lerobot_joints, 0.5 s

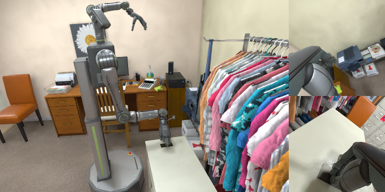R joints 4 -3 83 -40 -94 101, 455 -346 746, 0 -1 -100, -16 -99 1, 2, tips 18 46 147, 27 61 148, 7 71 148, -12 51 67, -26 49 61. L joints 21 146 111 137 -57 22, 442 408 1607, 0 0 -100, -100 0 0, 114, tips 18 13 147, 25 -124 148, 5 -124 149, -15 -125 145, -33 -123 122. Torso joints 918. Camera 71 -1351 1637, 19 90 -40, 97 -24 -6
{"right_j1.pos": 3.7, "right_j2.pos": -3.3, "right_j3.pos": 83.4, "right_j4.pos": -40.0, "right_j5.pos": -93.7, "right_j6.pos": 100.7, "right_grip.pos": 2, "right_thumb_x.pos": 18.2, "right_thumb_y.pos": 45.6, "right_thumb_z.pos": 147.4, "right_index_x.pos": 27.5, "right_index_y.pos": 60.6, "right_index_z.pos": 147.7, "right_middle_x.pos": 7.5, "right_middle_y.pos": 70.9, "right_middle_z.pos": 148.4, "right_ring_x.pos": -11.9, "right_ring_y.pos": 50.5, "right_ring_z.pos": 66.9, "right_little_x.pos": -25.9, "right_little_y.pos": 49.2, "right_little_z.pos": 61.1, "left_j1.pos": 21.2, "left_j2.pos": 146.0, "left_j3.pos": 111.3, "left_j4.pos": 136.6, "left_j5.pos": -57.1, "left_j6.pos": 21.5, "left_grip.pos": 100, "left_thumb_x.pos": 17.9, "left_thumb_y.pos": 12.6, "left_thumb_z.pos": 147.0, "left_index_x.pos": 25.1, "left_index_y.pos": -124.1, "left_index_z.pos": 148.4, "left_middle_x.pos": 4.8, "left_middle_y.pos": -124.5, "left_middle_z.pos": 149.1, "left_ring_x.pos": -14.9, "left_ring_y.pos": -125.1, "left_ring_z.pos": 144.7, "left_little_x.pos": -33.4, "left_little_y.pos": -123.0, "left_little_z.pos": 122.4, "t1.pos": 918.5}

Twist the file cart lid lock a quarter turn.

{"right_j1.pos": 7.2, "right_j2.pos": -1.7, "right_j3.pos": 79.4, "right_j4.pos": -35.6, "right_j5.pos": -101.3, "right_j6.pos": 112.2, "right_grip.pos": 0, "right_thumb_x.pos": 20.7, "right_thumb_y.pos": 72.2, "right_thumb_z.pos": 135.5, "right_index_x.pos": 24.9, "right_index_y.pos": 51.1, "right_index_z.pos": 143.8, "right_middle_x.pos": 6.5, "right_middle_y.pos": 59.0, "right_middle_z.pos": 142.3, "right_ring_x.pos": -12.0, "right_ring_y.pos": 51.1, "right_ring_z.pos": 66.2, "right_little_x.pos": -25.1, "right_little_y.pos": 48.4, "right_little_z.pos": 61.8, "left_j1.pos": 21.4, "left_j2.pos": 146.0, "left_j3.pos": 111.3, "left_j4.pos": 136.6, "left_j5.pos": -57.2, "left_j6.pos": 21.6, "left_grip.pos": 100, "left_thumb_x.pos": 17.9, "left_thumb_y.pos": 12.6, "left_thumb_z.pos": 147.0, "left_index_x.pos": 25.1, "left_index_y.pos": -124.1, "left_index_z.pos": 148.4, "left_middle_x.pos": 4.8, "left_middle_y.pos": -124.5, "left_middle_z.pos": 149.1, "left_ring_x.pos": -14.9, "left_ring_y.pos": -125.1, "left_ring_z.pos": 144.7, "left_little_x.pos": -33.4, "left_little_y.pos": -122.9, "left_little_z.pos": 122.4, "t1.pos": 918.4}
